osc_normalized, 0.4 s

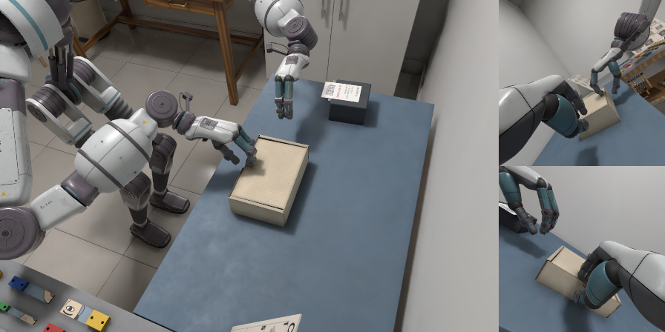R 621 -122 74, 43 2 -90, 90 4 43, 31, tips 21 33 153, 29 85 154, 6 84 154. L 683 57 109, 17 -58 -80, -12 79 -60, 10, tips 21 -43 153, 30 -73 154, 5 -73 155. Base. Camera 973 -712 881, -31 55 -78, 91 40 -8

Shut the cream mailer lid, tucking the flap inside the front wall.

[0.001, 0.003, -0.071, 0.000, 0.000, 0.000, 0.48, 0.000, 0.000, 0.000, 0.000, 0.000, 0.000, 0.006, 0.004, -0.002, 0.000, 0.000, 0.000, 0.000, 0.000, 0.000, 0.83, 0.000, 0.000, 0.000, 0.000, 0.000, 0.000, 0.000, 0.000, 0.000, 0.000, 0.000, 0.000]
